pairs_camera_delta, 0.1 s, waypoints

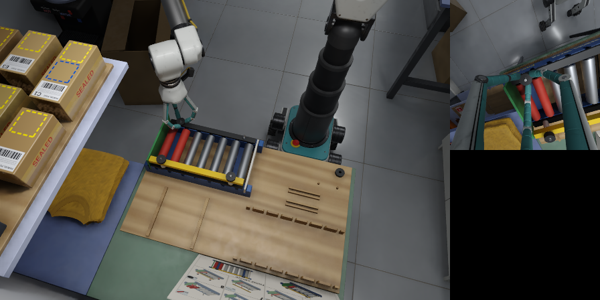R -151 -96 1097, 2 49 87, 37 81 -46, 23, tips 0 -17 198, 19 5 199, -9 14 198. Base. Camera 1765, -2 -49 -87

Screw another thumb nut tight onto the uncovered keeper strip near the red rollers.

position x=+2 y=-1 z=+0 rotation rx=+0.2 ry=+6.3 rz=+11.0 grip=+1 thumb thumb_x=+1 thumb_y=+24 thumb_z=-9 index index_x=-41 index_y=-4 index_z=-16 middle middle_x=+17 middle_y=-39 middle_z=-15 | base forward=+0 left=+0 turn_left=+0.0
